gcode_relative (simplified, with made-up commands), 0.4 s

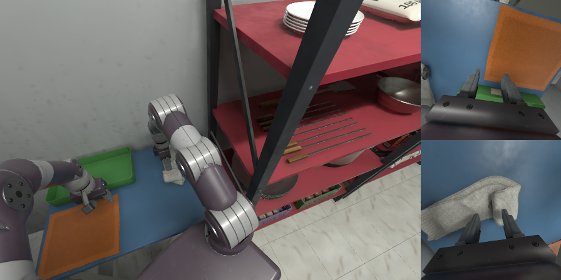R 491 -256 876, -19 10 -98, -86 45 22, 47. L 480 43 956, 0 0 -100, 39 92 0, 48. Base. Camera 0 -57 1630, 46 -46 -76, -71 -71 0

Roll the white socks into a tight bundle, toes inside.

T1 G91 G1 X-29.5 Y47.6 Z35.8 A-12.4 B-14.7 C-0.4 S56.4
T2 G91 G1 X-0.7 Y0.4 Z0.3
